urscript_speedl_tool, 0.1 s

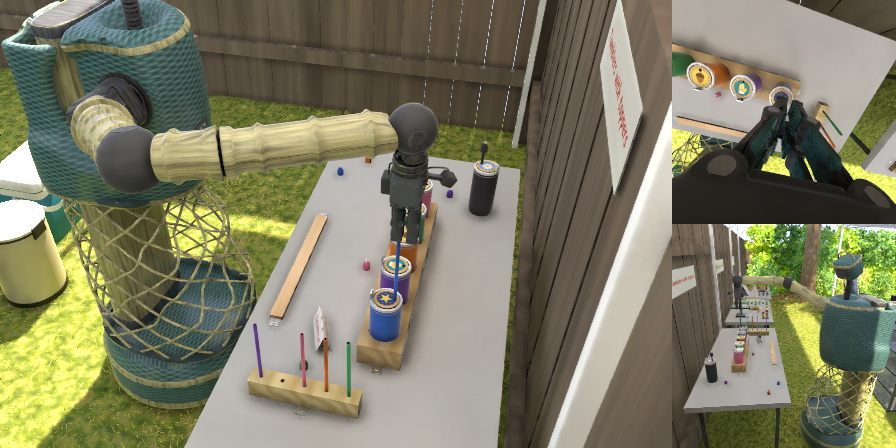R 129 800 963, 1 100 0, -28 0 -96, 6. Base. Camera 1147, 0 63 78, 100 1 0

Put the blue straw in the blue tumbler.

speedl(in_tool([-0.001, -0.001, 0.017, 0.00, 0.00, 0.00]), a=5)
rq_move(247)
set_base([0.000, 0.000, 0.00])
